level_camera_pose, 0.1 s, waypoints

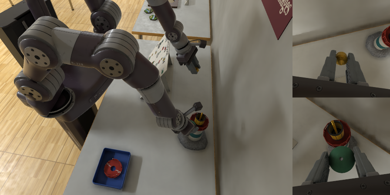R 166 685 393, 49 80 35, 60 -1 -80, 52. L 219 615 653, 52 85 -10, -51 22 -83, 24. Base. Camera 917, -2 78 62, 100 3 0
R541671348549580535560499420052 L555654413552585490449522417024 B500500500

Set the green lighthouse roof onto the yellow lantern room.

R545662352548580536560500420045 L555654413551585490449521417015 B501500500
